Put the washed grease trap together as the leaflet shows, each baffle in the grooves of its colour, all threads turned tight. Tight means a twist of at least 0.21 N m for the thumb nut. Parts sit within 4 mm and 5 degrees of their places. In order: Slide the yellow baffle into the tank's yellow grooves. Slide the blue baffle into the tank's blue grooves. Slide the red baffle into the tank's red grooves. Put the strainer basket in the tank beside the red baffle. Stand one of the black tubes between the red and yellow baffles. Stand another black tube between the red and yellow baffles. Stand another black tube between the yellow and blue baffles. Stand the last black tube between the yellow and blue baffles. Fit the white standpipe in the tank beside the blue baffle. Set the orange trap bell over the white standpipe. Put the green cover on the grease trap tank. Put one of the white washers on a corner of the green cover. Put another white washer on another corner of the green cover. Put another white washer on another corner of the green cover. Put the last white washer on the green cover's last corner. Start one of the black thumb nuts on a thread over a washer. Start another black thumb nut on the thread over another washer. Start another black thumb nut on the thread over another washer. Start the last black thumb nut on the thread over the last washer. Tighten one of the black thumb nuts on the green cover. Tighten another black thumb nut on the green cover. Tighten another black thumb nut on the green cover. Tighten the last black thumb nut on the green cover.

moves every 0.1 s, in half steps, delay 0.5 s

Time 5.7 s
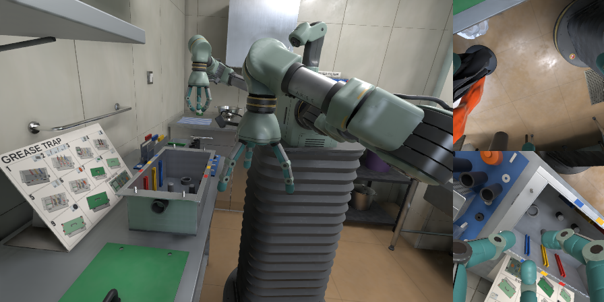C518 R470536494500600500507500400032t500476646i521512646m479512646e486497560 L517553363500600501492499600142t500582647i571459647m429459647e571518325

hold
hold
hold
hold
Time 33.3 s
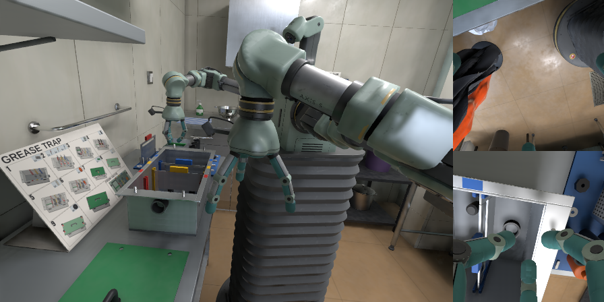C518 R444571495496600504542498591032t500476646i521512646m480512647e478506555 L513553348500600500489500599142t500582647i571459647m429459647e568518311

R448508576503550510500
R446508578503550510500
R446510578503550510500
R446510580502552512500
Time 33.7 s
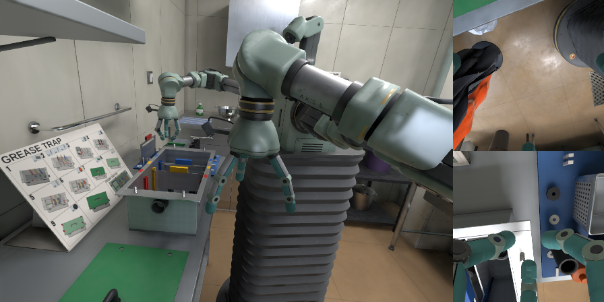C518 R435573507494600507565498576032t500476646i521512646m480512647e480507559 L513553347500600500489500599142t500582647i571459647m429459647e568518311

R444510582502552512500
R441510583501550512500
R439510587501550512500
R434512595500550514500
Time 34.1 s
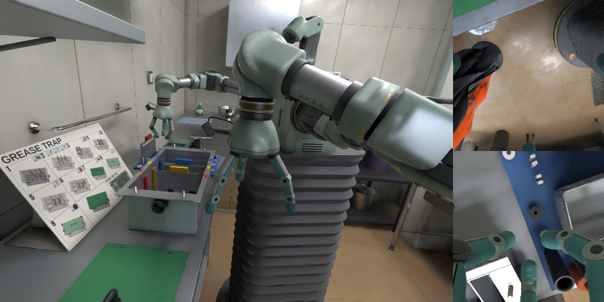C518 R427574519492599511583501556032t500476646i521512646m480512647e482509562 L513553348500600500489500599142t500582647i571459647m429459647e568518311

R429512600500550514500
R429512600500544514500
R434514595501538512500
R448512576501528508500
